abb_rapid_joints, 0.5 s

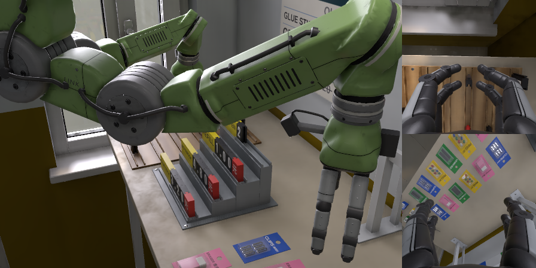R joints 49 -22 82 58 105 164 23, 337 -491 1052, 0 0 -100, 83 56 0, 126, tips 18 -74 147, 18 74 147, -18 74 147, -18 -74 147. L joints -2 -4 47 58 123 119 -54, 533 256 912, 6 29 -96, 97 -23 0, 29, tips 19 23 147, 18 -22 147, -18 -22 146, -18 22 146. Torso joints 813. Base. Camera -81 -791 1429, 48 75 -46, 84 -55 -2
T_ROB_R: MoveAbsJ [48.9,-21.7,82.2,57.7,105.5,164.2,22.7], vmax, fine, tool0;
T_ROB_R: g_MoveTo 126.1;
T_ROB_R: Set_thumb [18.4,-73.8,146.7];
T_ROB_R: Set_index [18.4,73.7,146.7];
T_ROB_R: Set_middle [-18.4,73.7,146.7];
T_ROB_R: Set_ring [-18.4,-73.7,146.7];
T_ROB_L: MoveAbsJ [-1.6,-4.2,47.1,57.5,122.6,119.3,-54.5], vmax, fine, tool0;
T_ROB_L: g_MoveTo 29.2;
T_ROB_L: Set_thumb [18.6,22.7,146.8];
T_ROB_L: Set_index [18.4,-22.5,146.5];
T_ROB_L: Set_middle [-18.4,-22.0,146.3];
T_ROB_L: Set_ring [-18.4,22.4,146.4];
Set_torso [813.2];
Set_base [0.0,0.0,0.0];

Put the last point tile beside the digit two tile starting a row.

T_ROB_R: MoveAbsJ [48.9,-22.2,84.6,56.0,104.7,165.0,21.9], vmax, fine, tool0;
T_ROB_R: Set_middle [-18.4,73.6,146.7];
T_ROB_L: MoveAbsJ [-1.8,-3.7,44.1,58.4,124.1,116.6,-51.7], vmax, fine, tool0;
T_ROB_L: g_MoveTo 19.2;
T_ROB_L: Set_thumb [18.6,17.2,145.3];
T_ROB_L: Set_index [18.4,-16.0,144.5];
T_ROB_L: Set_middle [-18.4,-16.0,144.3];
T_ROB_L: Set_ring [-18.4,15.9,144.4];
Set_torso [806.2];
Set_base [0.2,0.0,0.0];
